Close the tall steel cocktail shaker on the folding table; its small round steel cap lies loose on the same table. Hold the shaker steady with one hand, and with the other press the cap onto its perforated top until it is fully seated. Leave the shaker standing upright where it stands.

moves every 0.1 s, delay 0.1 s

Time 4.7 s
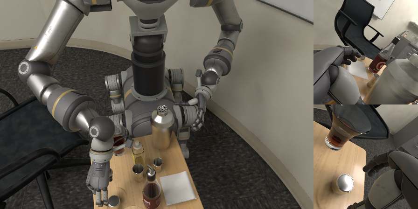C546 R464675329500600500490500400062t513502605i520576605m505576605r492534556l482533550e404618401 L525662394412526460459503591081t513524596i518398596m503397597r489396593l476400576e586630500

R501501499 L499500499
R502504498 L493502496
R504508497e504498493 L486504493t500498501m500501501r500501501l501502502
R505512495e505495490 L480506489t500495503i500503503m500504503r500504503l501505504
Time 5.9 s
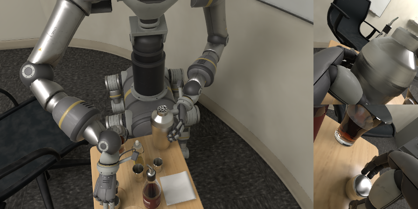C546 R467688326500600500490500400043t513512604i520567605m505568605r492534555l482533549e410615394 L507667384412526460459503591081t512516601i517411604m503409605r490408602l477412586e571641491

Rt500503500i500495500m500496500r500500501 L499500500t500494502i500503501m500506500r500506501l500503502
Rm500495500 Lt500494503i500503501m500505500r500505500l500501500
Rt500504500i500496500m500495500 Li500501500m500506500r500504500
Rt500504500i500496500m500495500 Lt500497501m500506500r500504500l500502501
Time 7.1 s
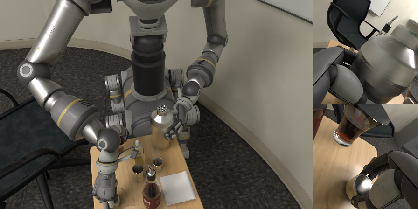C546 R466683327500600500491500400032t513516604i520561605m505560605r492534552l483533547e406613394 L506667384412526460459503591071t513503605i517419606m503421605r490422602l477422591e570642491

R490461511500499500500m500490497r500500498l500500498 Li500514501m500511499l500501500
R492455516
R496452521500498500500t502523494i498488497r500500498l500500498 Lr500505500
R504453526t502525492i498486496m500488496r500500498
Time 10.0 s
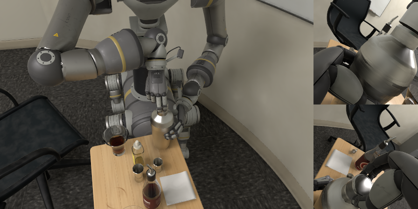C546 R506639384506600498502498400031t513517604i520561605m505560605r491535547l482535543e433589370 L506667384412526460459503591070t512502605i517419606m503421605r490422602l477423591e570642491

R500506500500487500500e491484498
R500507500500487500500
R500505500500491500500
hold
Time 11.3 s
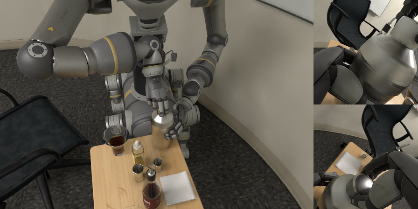C546 R506643384506600499519497402031t514516604i520561605m504559604r491536547l482535543e429586370 L506667384412526460459503591070t512502605i517419606m503421605r489422603l477423591e570642491

R499514500
R500511500
hold
hold
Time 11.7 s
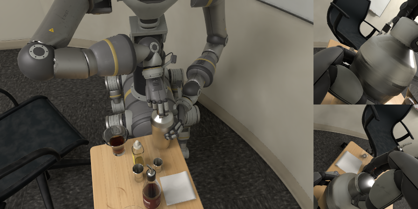C546 R506645384506600499519497402030t513516604i520560605m503558604r491536547l482535543e429587370 L506667385412526460459503591070t512502605i517419605m503420605r489422603l477423591e570642491

R499506500
R499501500
R499499500
R500497500
hold
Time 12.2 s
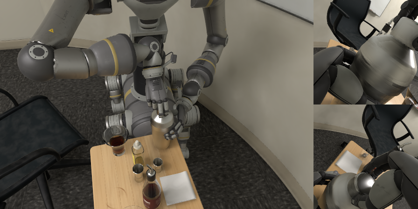C546 R506644384506600499519498402030t513517604i520561605m503559604r491536547l482535543e429587370 L506667384412526460459503591070t512502605i517419606m503421605r489422603l477423591e570642491

R500498500
hold
hold
R500501500
R500502500t503529490i498485496m501487495
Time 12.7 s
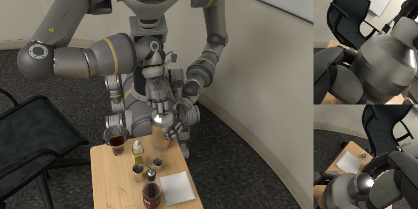C546 R506644384506600499519498402030t513517604i520561605m503559604r491536547l482535543e429586370 L506667384412526460459504591070t513502605i517419606m503421605r489422603l477423591e570642491

Rt501510498i499495499m501496499
Rt500499500i500501500m500501500 Lt500471500i500513502r500505500
hold
Ri500501500
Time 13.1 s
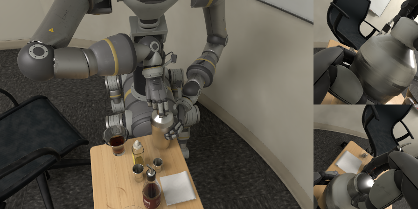C546 R506644384506600499519498402035t513514604i520563605m503560604r491536547l482535543e430586370 L506667384412526460459503591070t512502605i517419606m503421605r489422602l477423591e570642491

Rt500501500m500501500
Rt500498500i500503500m500503500
Rt500494499i500507500m500508500r500500501l500500501
Rt500492499i500509500m501510500r500497503l500499502
Rt500495500i500505500m501506501r500498505l501498505
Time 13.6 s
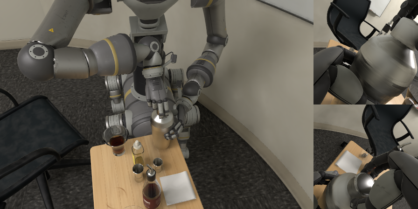C546 R506644384506600499519498402047t513509604i520570605m503568605r491535549l482534544e429586370 L506667384412526460459503591070t512503605i517419606m503421605r489422602l477423591e570642491

Rt500499501i500501500m502502501r500499503
Ri500498500r500500502l500500503
Rr500500502l500500501 Lt500478501i500510501m500508500r501504500
R500496500t500501500l500500501 Lt500493501i500503501m500503500r500501500
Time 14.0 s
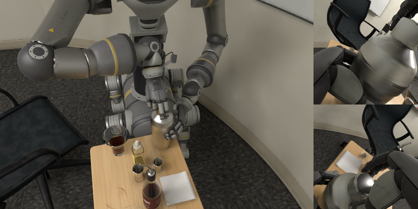C546 R506644384506600499519498402049t513508605i520570605m505570605r491534553l482533548e429586370 L506667384412526460459503591070t512503605i517419606m503421605r489422602l477423591e570642491

R500491500r500500502l500500501 Lt500501500i500499500m500499500r500499500
R500485500r500500502l500500501 Ll500499500
R500479500l500500501 Li500500501m500499500r500499500l500498500
R500473500 Lt500500501i500499500m500499500r500499500
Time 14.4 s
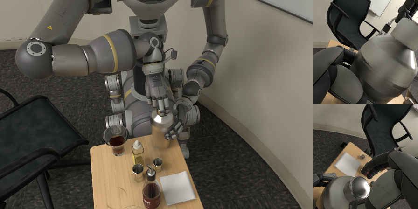C546 R506638384506600499519498402048t513509605i520570605m505570605r491534555l482533549e429583370 L506667384412526460459503591075t512506604i517417606m503419605r489421602l477421590e570642491

R500471500t500498500i500502500m500502500l501500501 Lt500502500i500498500m500497500r500497500l500497499
R500475500t500496500i500505500m500504500 L505499502t501505499i500494498m500492500r500491500l500494497
R500482500 L511497505t501510496i501489495m500488498r500486498l500491495
R500490500 L521494510t501512494i501486493m500487496r500486496l499487492
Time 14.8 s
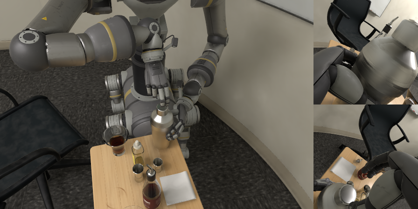C546 R505627384506600499519498402055t513506605i520574605m505573605r491534555l482533550e429577369 L509666385412526460459504591081t513511603i517411604m503411605r489412602l478418589e572641492

L529491513t500511494i501485492m500488494r500487494l499484489
L534488516t497509495i500490493m500490494r500490493
L535486516t500505497i500494495
L528487513i500497497l499496497
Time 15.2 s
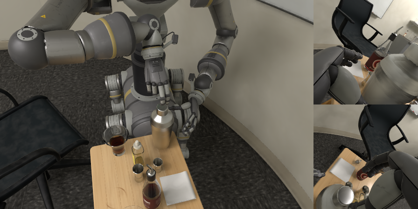C546 R506627384506600499519498402056t513505605i520574605m505574605r491534555l482533550e429576368 L522662392412526460459503591081t511523597i518400599m503398598r489398595l477402578e584632498

L518488508i500498497
L509493504t500500499
hold
hold
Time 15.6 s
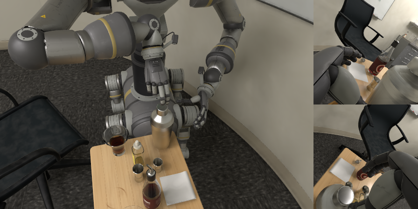C546 R506627384506600499519498402056t513505605i520574605m505574605r491534555l482533550e429576368 L527658394412526460459503591081t513524595i518398597m503397597r489397594l476402577e589628500

hold
hold
hold
hold
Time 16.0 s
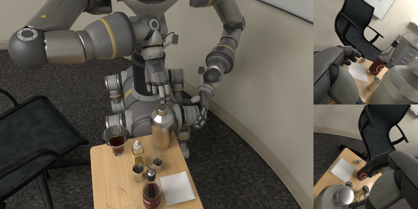C546 R506627384506600499519498402056t513505605i520574605m505574605r491534555l482533550e429576368 L527658394412526460459503591081t512524595i518398596m503397597r489397594l476401577e589628500

hold
hold
hold
hold
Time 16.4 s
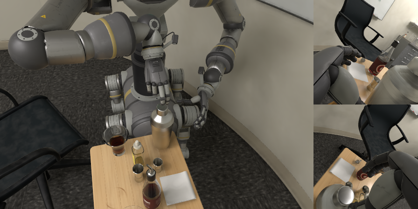C546 R506627384506600499519498402056t513505605i520574605m505574605r491534555l482533550e429576368 L527658394412526460459503591081t512524595i518398596m503397597r489397594l476401577e589628500

done
